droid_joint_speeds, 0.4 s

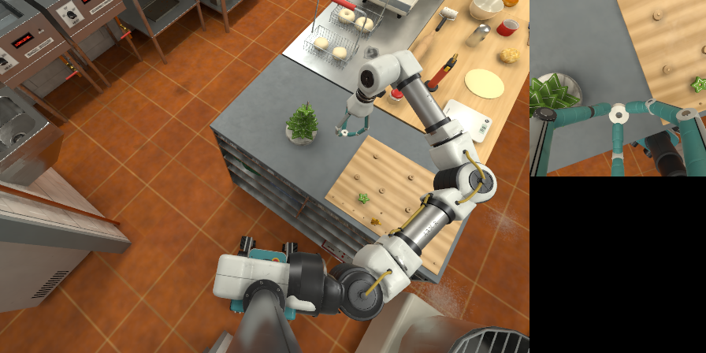R joints 98 47 -85 83 -87 101 29, 569 -233 231, 0 0 -100, -99 -14 0, 21, tips 0 -17 199, 16 9 199, -14 8 200. Torso joints 405. Base. Camera 44 -2 1024, 36 5 -93, 14 -99 -1

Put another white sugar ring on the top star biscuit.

[0.09, -0.63, 0.00, -0.72, -0.05, 0.04, -0.09, 0.96, 0.000, 0.000, 0.000, 0.000, 0.000, 0.000, 0.000, 0.000, 0.000, 0.000, 0.000, 0.000, 0.000]
